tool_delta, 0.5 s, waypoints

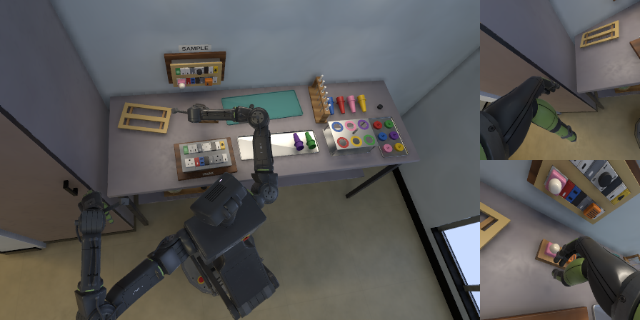R -83 1284 836, 0 100 1, 15 -1 99, 12, tips 15 33 125, 24 60 126, 6 60 125, -10 40 66, -21 39 60. L -389 1073 283, 0 100 0, 56 0 -83, 96, tips 15 12 123, 21 -106 124, 4 -106 125, -13 -107 122, -28 -104 102. Base. Camera 1377, 10 90 42, 99 -11 0

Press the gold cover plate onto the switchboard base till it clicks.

R493504500500501500499t500501500i501501500m500500500r500500499l500500500 L509503496500499500500 B499537519
